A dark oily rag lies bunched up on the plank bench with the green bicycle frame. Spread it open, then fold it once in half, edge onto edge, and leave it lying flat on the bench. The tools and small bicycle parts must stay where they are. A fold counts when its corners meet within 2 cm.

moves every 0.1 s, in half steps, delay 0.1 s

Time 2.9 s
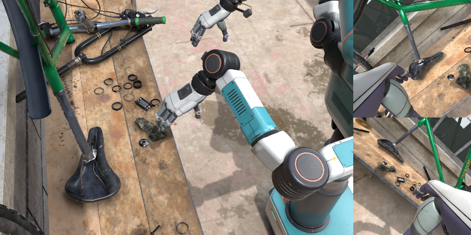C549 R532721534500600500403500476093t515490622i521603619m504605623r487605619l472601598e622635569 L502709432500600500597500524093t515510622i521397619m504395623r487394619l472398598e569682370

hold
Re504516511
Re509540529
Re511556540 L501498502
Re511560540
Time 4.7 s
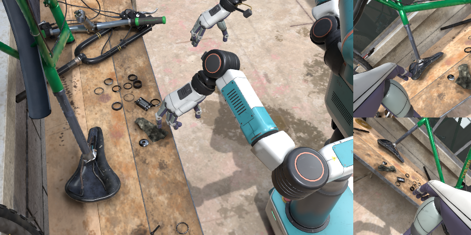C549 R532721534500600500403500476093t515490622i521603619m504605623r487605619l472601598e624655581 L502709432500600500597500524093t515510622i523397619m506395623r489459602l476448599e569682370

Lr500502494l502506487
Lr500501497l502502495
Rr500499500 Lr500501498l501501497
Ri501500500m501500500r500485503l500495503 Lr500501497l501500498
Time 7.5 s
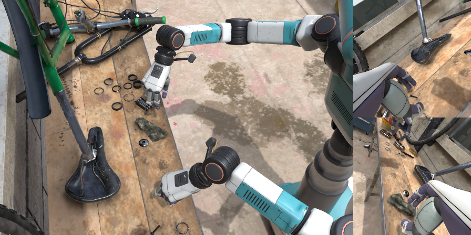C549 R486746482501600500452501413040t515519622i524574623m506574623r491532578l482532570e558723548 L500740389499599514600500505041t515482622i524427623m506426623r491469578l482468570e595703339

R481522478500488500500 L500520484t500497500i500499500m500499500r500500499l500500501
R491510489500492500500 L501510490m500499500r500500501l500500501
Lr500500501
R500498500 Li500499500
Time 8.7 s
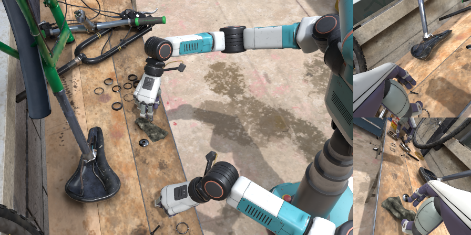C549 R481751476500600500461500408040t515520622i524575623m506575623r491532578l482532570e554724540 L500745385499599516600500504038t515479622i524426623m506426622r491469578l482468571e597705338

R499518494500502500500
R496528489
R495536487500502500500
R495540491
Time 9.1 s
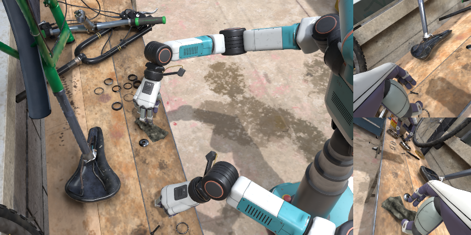C549 R480756474501600500461500408040t515520622i524575623m506575623r491532578l482532570e554725539 L500745385499599516600500504038t515479622i524426623m506426622r491469578l482468571e597705338

R496540493499502503500
R499534494
R500528496500502500500
R500520500
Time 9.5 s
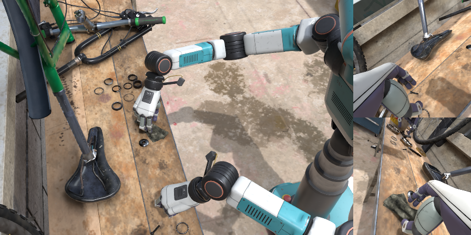C549 R479764473500600500460500409040t515520622i524575623m506575623r491532578l482532570e555729537 L500745385499599516600500504038t515479622i524426623m506426622r491469578l482468571e597705338

R500514500500502500500
hold
R502500499
hold
hold
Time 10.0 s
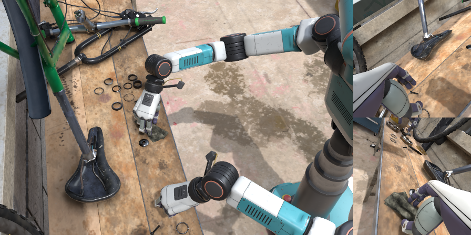C549 R479767473500600500459500409040t515520622i524575623m506575623r491532578l482532570e555730536 L500745385499599516600500504038t515479622i524426623m506426622r491469578l482468571e597705338

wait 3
R501496502
hold
R500498500
hold
hold
Rt500505500i500495500m500496500
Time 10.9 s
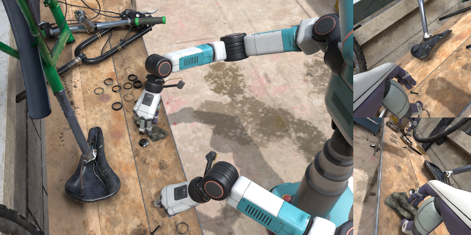C549 R479767473500600500459500409040t515520622i524575623m506575623r491532578l482532570e555730537 L500745385499599516600500504038t515479622i524426623m506426622r491469578l482468571e597705338

Rt500506500i500493500m500495500
Rt500506500i500493500m500495500
Rt500505500i500493500m500495500
Rt500505500i500493500m500495500
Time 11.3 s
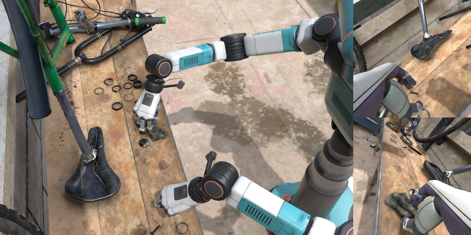C549 R479767473500600500459500409028t515526622i524568623m506570623r491532578l482532570e555730537 L500745385499599516600500504038t515479622i524426623m506426622r491469578l482468571e597705338

Rt500505500i500493499m500495500
Rt500505500i500493499m500495500
Rt500505500m500495500
Rt500505500m500495500
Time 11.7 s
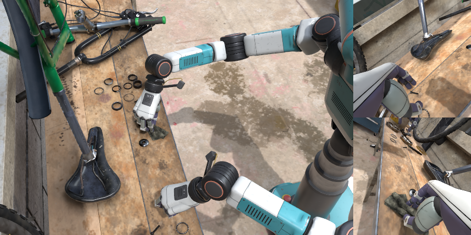C549 R479767473500600500459500409016t515531622i524560622m506564623r491532578l482532570e555730537 L500745385499599516600500504038t515479622i524426623m506426622r491469578l482468571e597705338

Rt500505500i500497500m500495500
Rt500505500i500495499m500495500
Rt500505500i500495499m500495500
Rt499506500i500495499m500495500
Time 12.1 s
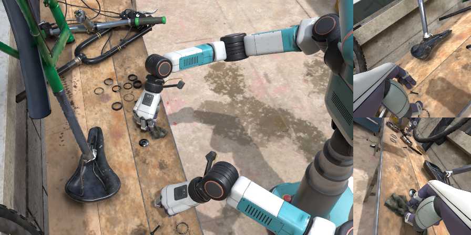C549 R479767473500600500459500409007t516536622i524557622m506558623r491532578l482532570e555730537 L500745385499599516600500504038t515479622i524426623m506426622r491469578l482468571e597705338

Rt500506500i500495499m500495500
Rt500507499i500495498m500494499
Rt500508499i499495499m500494500
Rt500504499m500493499
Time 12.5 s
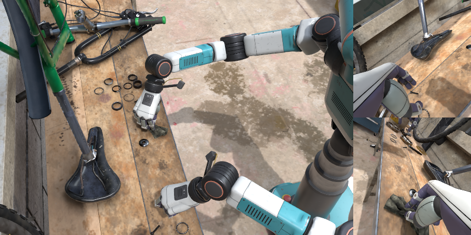C549 R479767473500600500459500409000t515539624i525552620m506554624r491532578l482532570e555730537 L500745385499599516600500504038t515479622i524426623m506426622r491469578l482468571e597705338

Rt501509497m500495498r500499499
Rt502515494i498493498m500492496r500499496l501500498
Rt502519492i497492497m499491495l502499496
Rr500499496
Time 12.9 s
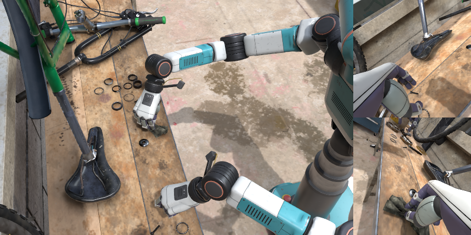C549 R479767473500600500459500409000t514539624i525550620m507553625r491531577l482532569e555730537 L500745385499599516600500504038t515479622i524426623m506426622r491469578l482468571e597705338

Rr500499496l502499496
Rr500499496l501499496
Rr500499496
Rr500499496l501500496
R502490499r500499496l501500496
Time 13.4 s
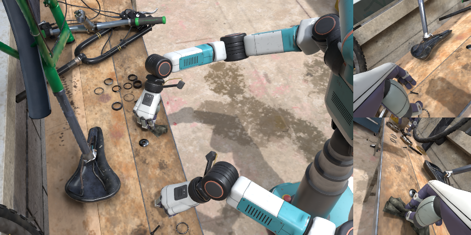C549 R479767473500600500459500409000t514539624i524550620m506553624r492530572l483530563e555730537 L500745385499599516600500504038t515479622i524426623m506426622r491469578l482468571e597705338

R503474496r500499496
R502456487500506500500r500499496l500500497
R506444474500518500500r500500496
R508444457500526500500r500500496l500501498
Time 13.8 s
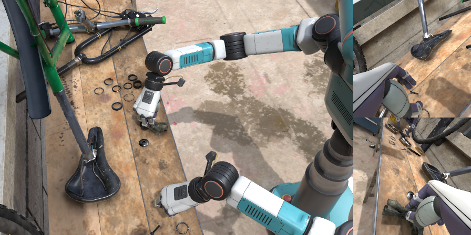C549 R479762472500600500457500410000t514539624i524550620m506553624r492529568l483530559e555729537 L500745385499599516600500504038t515479622i524426623m506426622r491469578l482468571e597705338

R510452444500532500500
R512464436500534500500r500500497
R514472430500536500500
R513482429500536500500e485500460
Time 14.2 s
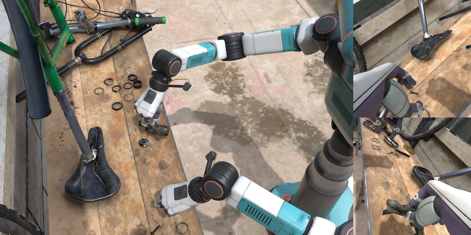C549 R482751460500600500438500422000t514539624i524550620m506553624r492529565l483531557e552727533 L500745385499599516600500504038t515479622i524426623m506426622r491469578l482468571e597705338

R514488426498534501500
R514492426498534501500
R515496425500536500500
R515500425500536500500
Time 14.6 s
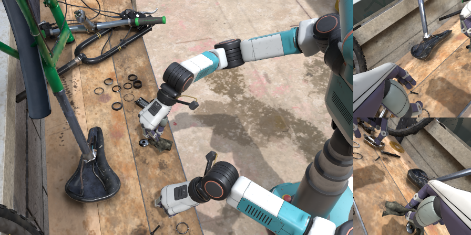C549 R485749445500600500419500441000t513539624i523549619m506553624r492529564l483531556e549728523 L500745385499599516600500504038t515479622i524426623m506426622r491469578l482468571e597705338

R514502426501536502500
R512506431501532502500
R511506441500528500500
R510506456498522501500
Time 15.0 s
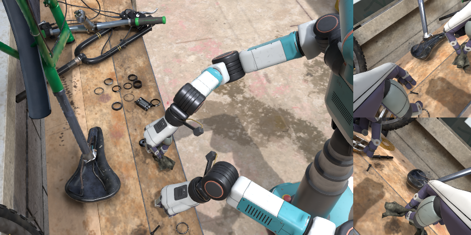C549 R488749429499600500407499464000t513539624i523549619m506553624r492529564l483531556e547730507 L500745385499599516600500504038t515479622i524426623m506426622r491469578l482468571e597705338

R507504471498516501500
R505502484500508500500
R502500492
hold
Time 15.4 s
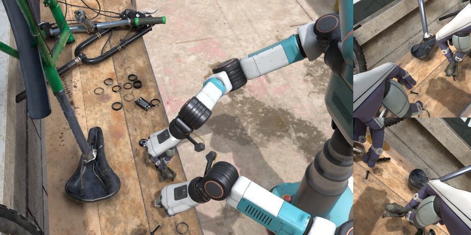C549 R489751421499600500403499476000t513539624i523549619m506553624r492529564l483531556e547730499 L500745385499599516600500504038t515479622i524426623m506426622r491469578l482468571e597705338

hold
hold
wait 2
R501510502
R501522502
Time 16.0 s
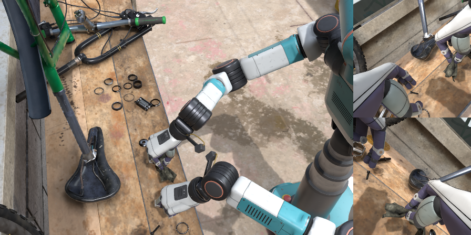C549 R489751421499600500403499476000t513539624i523549619m506553624r492529564l483531556e547730498 L500745385499599516600500504038t515479622i524426623m506426622r491469578l482468571e597705338

R500534500
R501542497
R503546494e507514501
R503546494
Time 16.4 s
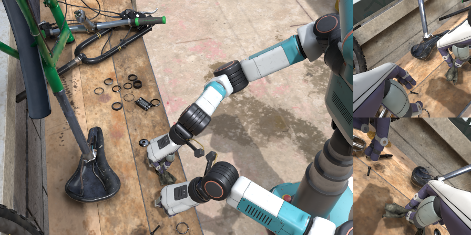C549 R489757421499600500403499476000t513539624i523549619m506553624r492529564l483531556e549733499 L500745385499599516600500504038t515479622i524426623m506426622r491469578l482468571e597705338

R502540495
R502532492
R503522494
R503514496
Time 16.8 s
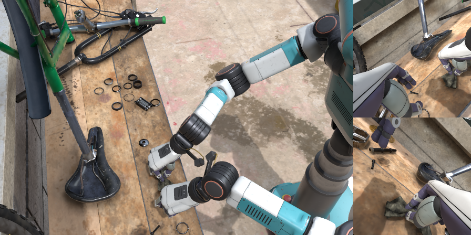C549 R490766419499600500403499476000t513539624i523549619m506553624r492529564l483531556e551736498 L500745385499599516600500504038t515479622i524426623m506426622r491469578l482468571e597705338

R501506497
R502506499
hold
hold
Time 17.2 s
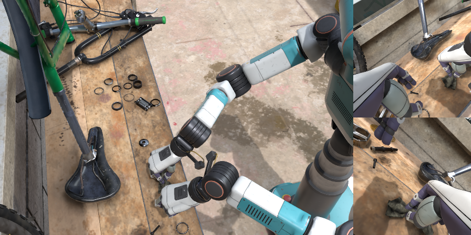C549 R490768419499600500403499476000t513539624i523549619m506553624r492529564l483531556e551737498 L500745385499599516600500504038t515479622i524426623m506426622r491469578l482468571e597705338

hold
Rt503517494i499496499m500493497
Rt502498500i503513503m501511501r500500503l500500502
R502504499t501468502i503538504m501531503r499502510l500500507
Rt501451499i501551500m500551499r499501509l500500509
R501504502t501449496m499549497l499501511
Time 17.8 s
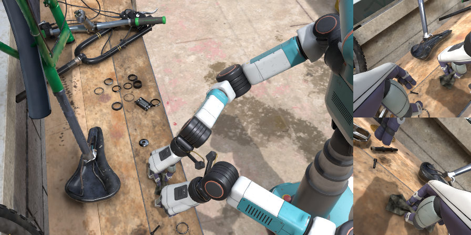C549 R490767419499600500403499476026t514528625i527571624m507567626r492529570l483531560e551737498 L500745385499599516600500504038t515479622i524426623m506426622r491469578l482468571e597705338

Rt502462491i497523495m498538493r500502506
Rt502488496m498523492r500501503l500501506
Rt501501500m498513495r500501503l500501502
Rm500498501l500501502
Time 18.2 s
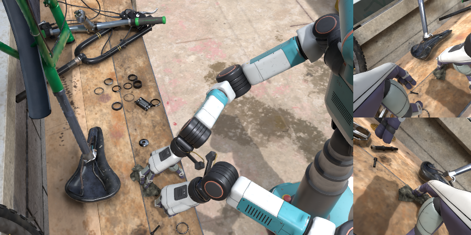C549 R490768419499600500403499476093t516484620i524603619m505615619r491531577l482532569e551737498 L500745385499599516600500504038t515479622i524426623m506426622r491469578l482468571e597705338

Rt500504501m501490504
Rt499502501m501489505
hold
hold
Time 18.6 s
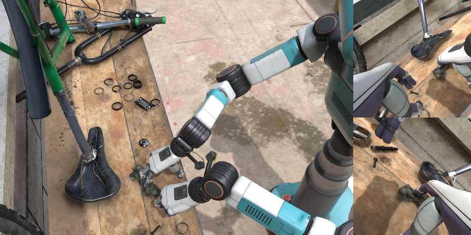C549 R490768419499600500403499476093t516489622i524604619m506607622r491531578l481533570e551737498 L500745385499599516600500504038t515479622i524426623m506426622r491469578l482468571e597705338

Rm501498500
Rm501498500
Rm501498500
Rm500498500
hold
R500500500
hold
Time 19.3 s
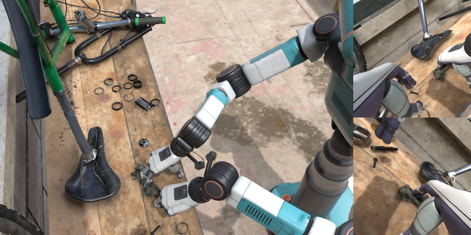C549 R490768419499600500403499476093t516490622i524604619m507604623r491531578l481533570e551737498 L500745385499599516600500504038t515479622i524426623m506426622r491469578l482468571e597705338

hold
hold
Rm500500501
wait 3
Rm499500500
hold
Rm499501499
Rm500501499
R500502500
hold
hold
Rt499500500
hold
hold
Rt499501499
hold
hold
Rm501500501
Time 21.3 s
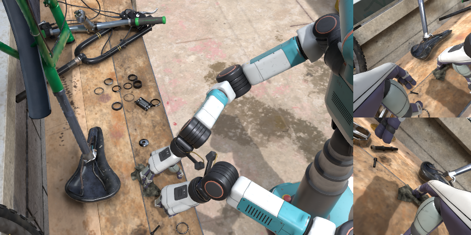C549 R490769419499600500403499476093t514491621i524604619m506605622r491531578l481533570e551737498 L500745385499599516600500504038t515479622i524426623m506426622r491469578l482468571e597705338

R500500500501500497500t501499501
R497496499502500492500
R493494499502500487500
R487494498504500486500
R485494497504500486500
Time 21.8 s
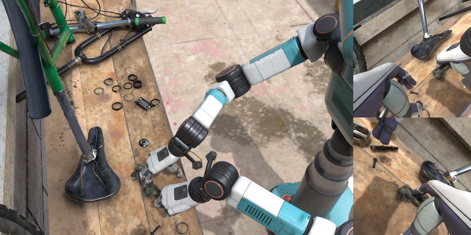C549 R489768419504600501403504476093t515490622i524604619m507605623r491531578l481533570e550735496 L500745385499599516600500504038t515479622i524426623m506426622r491469578l482468571e597705338

R484496495501500490500
R484498495502500495500m499500500
R485500497
R487498498m499501499
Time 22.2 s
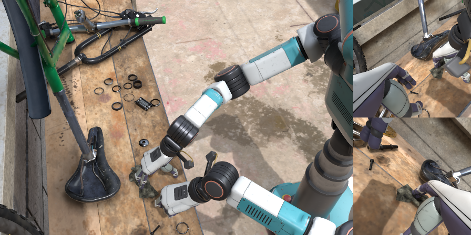C549 R486767418511599503404511476093t515490622i524604619m507605623r491531578l481533570e549731491 L500745385499599516600500504038t515479622i524426623m506426622r491469578l482468571e597705338

R493490499
R498478501
R502462499
R500460500
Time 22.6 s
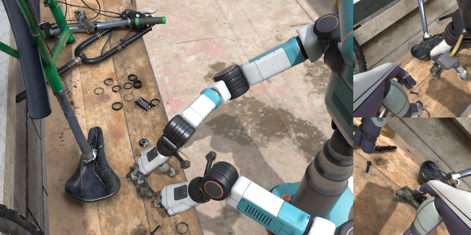C549 R484765417511599503404511476093t515490622i524604619m506605623r491531578l481533570e548729490 L500745385499599516600500504038t515479622i524426623m506426622r491469578l482468571e597705338

R500476500
hold
hold
R501492511496498500500t500501499i500499500m500498500 L498504513
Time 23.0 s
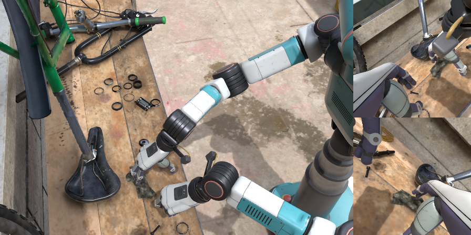C549 R484759417511599503404511476093t515490622i524604619m506606622r491531578l481533570e547727490 L500745385499599516600500504038t515479622i524426623m506426622r491469578l482468571e597705338

R503484521492494502500t500505499i500496501m500495500 L492508527501502502500
R503482537490488506500t500508500i500493502m500491500 L487514542499502503500
R504482548486486508500t500510500i500491502m500489500e505514575 L483518548499500503500
R503484555485486506500t500511500i500493502m500489500e510516579 L483522551
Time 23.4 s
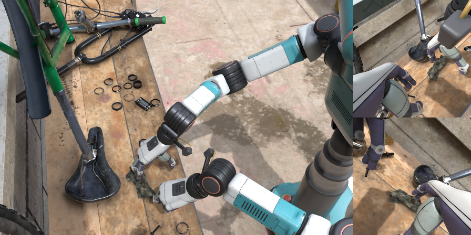C549 R484757421509600499405508471091t515494622i524600620m506601623r491531578l481533570e547729497 L498747390499599516600501503038t515479622i524426623m506426622r491469578l482468571e594706340

R503486555485484506500t500511500i500493502m500489500e514516575 L484520553499500503500
R504490548487486505500t500511500i500492501m500489500 L485518547
R504490539489490504500t500510500i500490501m500489500 L487514539
R502492529492492502500t499507500i500489500m500489500 L492510527501500502500
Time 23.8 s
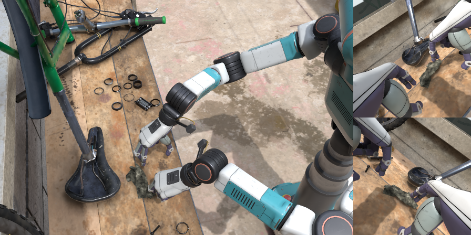C549 R485754433505599488408500460067t516507622i524591623m506587623r491531578l481533570e549733513 L494751401497599515600502503038t515479622i524426623m506426622r491469578l482468571e588709347

R504496519497494502500t499506500i500489500m500494500 L495506516
Rt500505500i500494500m500496500 L498502508
R501500502t500505500i500494500m500496500
Rt500499500i500499500m500499500l501500500
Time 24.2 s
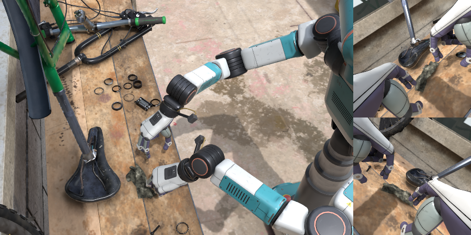C549 R485753437503599485410496456047t515516622i524578623m506578623r491531578l481533570e551734518 L493753405497599516600503503038t515479622i524426623m506426622r491469578l482468571e586710349

Rt500500499i500496500m500497500r500500498l501499499
Rt500497500i500499500m500499500r500500499l501500500
Rt500502500i500498500
Rt500504500
Rt500501500i500501500
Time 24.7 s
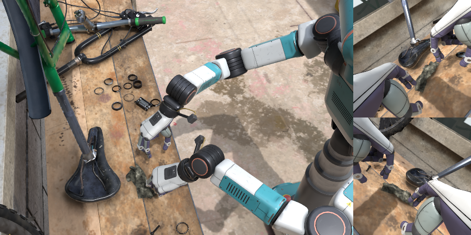C549 R485753437504599485410497456043t515517622i524574623m506574623r491531578l482532570e551734518 L493753405497599516600503503038t515479622i524426623m506426622r491469578l482468571e586710349

R499498503t500505499i500498500m500497500r500500499 L492502502500498500500t500497500i500502500m500502500
R499498507t500502500i500500501m501500500r499500500l500500501 L472508507t500494500i500505500m500504500
R499500510t500504500i500499500m500499500r500500499 L452516513499496498500
R498500513t500501500m500501500r500500499 L441524517501494497500t500495500i500505500m500504500
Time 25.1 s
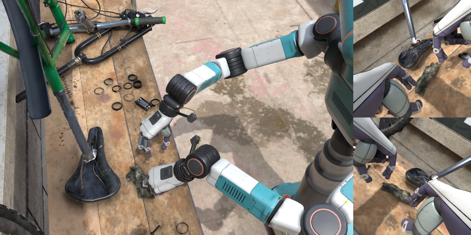C549 R485753438504599485410497457038t515521622i524574623m506573623r491531578l482532570e551734519 L488754406497599516600503504031t515475622i524429623m506429622r491469578l482468571e584710351

R498500513m500501500r501500500 L444532515501494497500t500497500i500504500m500504500
R499498510t500499500 L460538511499496498500t500495499m500502500r500500499l501500500
R499498507i500501500 L477536508499498498500t499500500i500501500m500499500
Rr499500500 L490528503t499500500m500499500
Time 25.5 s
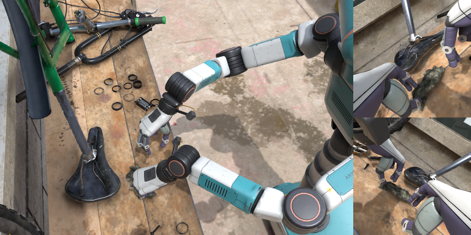C549 R484753440504599485410497456037t515521622i524573623m506574623r492531578l482532571e552734520 L478762409499599516600500507022t515470622i524434623m506433622r491469578l482468570e576712362

L498522501t501492498i500505499m500504499r500500498l501500499
L500520500t500501500i500501500m500500501r499500500l500499501
L500518500t500501500i500499500m500499500r499500500
L502514499i500498501m500500501r500500501
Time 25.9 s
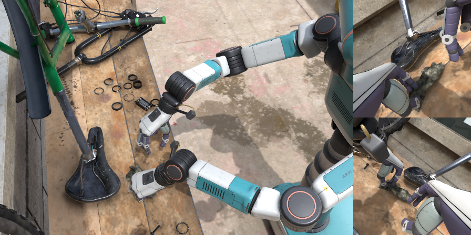C549 R484753440504599485410497456038t515521622i524574623m506574623r491532579l482532571e552734521 L477767409499599516600500508018t515468621i524436623m506433623r491469578l482468570e576714365

Rr500500499 L502508499
Ll501500500
Lr500500499
hold
Lm500502500
L504504500t500503501i500497500m500499500
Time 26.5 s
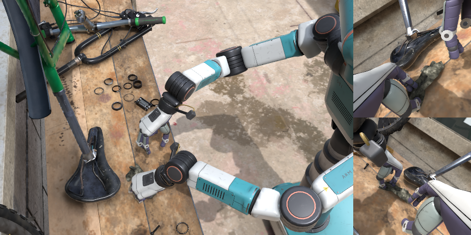C549 R484753440504599485410497457038t515521622i524574623m506574623r491532578l481532571e552734521 L477768409498599516600501508022t515471622i524434623m506433623r491469578l482468570e576715365

L507504501t500506501i500494500m500495500
L509504500t500509500i500490499m499490499
L512504500t500513500i500489500m499486500
L512504500t500517499i500488499m499482499
